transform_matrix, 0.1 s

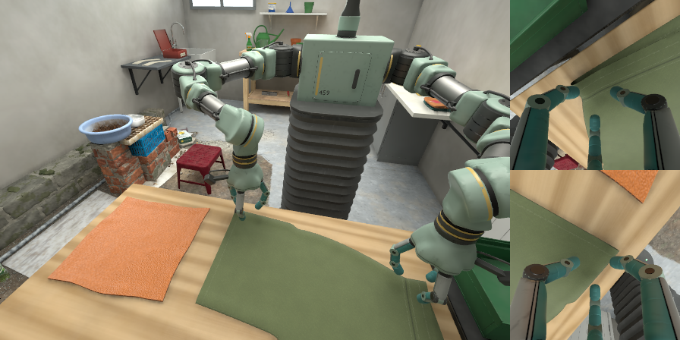R 517 -222 901, 0 0 -100, -100 2 0, 52, tips 0 -34 147, 29 17 147, -29 17 147. L 640 179 901, 0 0 -100, 100 -3 0, 53, tips 0 34 147, 30 -17 147, -30 -17 146. Base. Camera 977 -88 1358, -80 -19 -57, -23 97 1
right matrix: -0.015 -1.000 0.002 0.517 -1.000 0.015 0.003 -0.222 -0.003 -0.002 -1.000 0.901; gripper: 0.052; thumb: 0.000 -0.034 0.147; index: 0.029 0.017 0.147; middle: -0.029 0.017 0.147
left matrix: 0.032 0.999 0.000 0.640 0.999 -0.032 0.002 0.179 0.002 0.000 -1.000 0.901; gripper: 0.053; thumb: 0.000 0.034 0.147; index: 0.030 -0.017 0.147; middle: -0.030 -0.017 0.146
base: 0.000 0.000 0.000

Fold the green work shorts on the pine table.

right matrix: -0.007 -1.000 0.003 0.517 -1.000 0.007 0.000 -0.225 0.000 -0.003 -1.000 0.900
left matrix: 0.002 1.000 -0.005 0.641 1.000 -0.002 -0.001 0.179 -0.001 -0.005 -1.000 0.900; thumb: 0.000 0.035 0.147; middle: -0.030 -0.018 0.147
